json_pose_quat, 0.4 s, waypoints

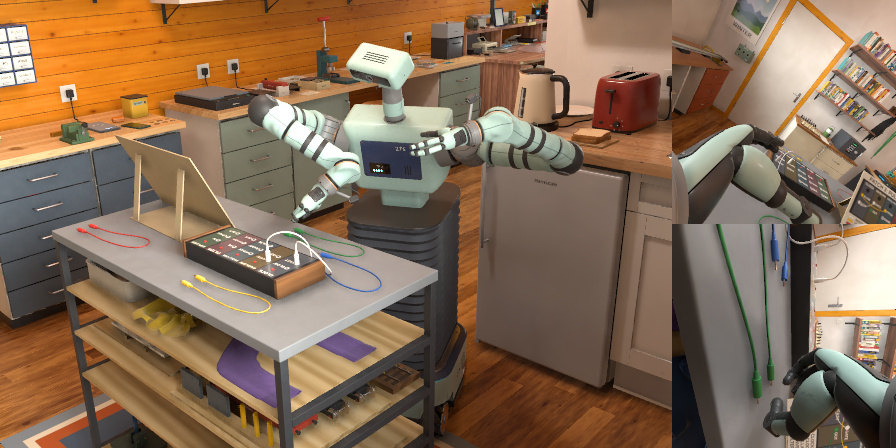R 457 -178 38, -13 -63 -76, 97 -23 2, 11, tips 15 22 90, 15 56 91, 5 36 62. L 515 188 301, -3 -98 -17, -99 0 13, 81, tips 13 10 103, 18 -89 104, 3 -89 105. Base. Camera 2206 635 748, -87 -35 -35, -36 93 -4
{"right": {"position": [0.457, -0.178, 0.038], "rotation": [0.220, 0.738, 0.581, -0.263], "gripper": 0.011, "thumb": [0.015, 0.022, 0.090], "index": [0.015, 0.056, 0.091], "middle": [0.005, 0.036, 0.062]}, "left": {"position": [0.515, 0.188, 0.301], "rotation": [0.489, 0.569, -0.513, 0.417], "gripper": 0.081, "thumb": [0.013, 0.010, 0.103], "index": [0.018, -0.089, 0.104], "middle": [0.003, -0.089, 0.105]}, "base": [0.000, 0.000, 0.000]}

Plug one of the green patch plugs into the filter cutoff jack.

{"right": {"position": [0.461, -0.183, 0.000], "rotation": [0.217, 0.738, 0.582, -0.264], "gripper": 0.012}, "left": {"position": [0.516, 0.188, 0.301]}}
